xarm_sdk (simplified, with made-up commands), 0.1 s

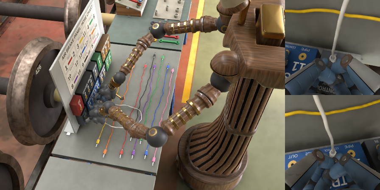R 876 133 67, 57 16 -81, 58 62 53, 0, tips 0 28 136, -29 2 101, 0 25 179, -25 0 179. L 874 288 66, 57 -16 -80, -58 62 -54, 0, tips 0 -27 136, -29 -2 101, 0 -25 178, -25 1 178. Base. Camera 221 1337 1705, 17 -62 -77, -98 -22 -4
right.set_servo_cartesian([875.7, 133.3, 66.7, 146.6, 15.2, 127.3])
right.set_gripper_position(0)
right.move_thumb(0.0, 27.5, 136.1)
right.move_index(-29.0, 2.1, 101.0)
right.move_middle(0.3, 24.9, 178.8)
right.move_ring(-24.8, 0.1, 179.2)
left.set_servo_cartesian([874.3, 288.1, 66.2, -146.3, 15.1, -127.0])
left.set_gripper_position(0)
left.move_thumb(0.0, -27.4, 135.9)
left.move_index(-29.1, -2.1, 101.0)
left.move_middle(0.4, -25.1, 178.5)
left.move_ring(-24.9, 0.5, 178.2)
base.move(0.0, 0.0, 0.0)

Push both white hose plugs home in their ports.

right.set_servo_cartesian([857.9, 133.3, 66.7, 146.7, 15.2, 127.3])
right.move_thumb(0.0, 34.2, 121.7)
right.move_index(-25.4, 0.0, 113.9)
right.move_middle(0.2, 25.0, 178.8)
right.move_ring(-24.7, 0.1, 179.2)
left.set_servo_cartesian([856.4, 289.1, 65.0, -146.3, 15.1, -127.0])
left.move_thumb(0.0, -34.1, 121.8)
left.move_index(-25.5, 0.0, 113.0)
left.move_middle(0.0, -24.4, 178.1)
left.move_ring(-24.8, 0.5, 178.3)
base.move(0.2, 0.0, 0.0)
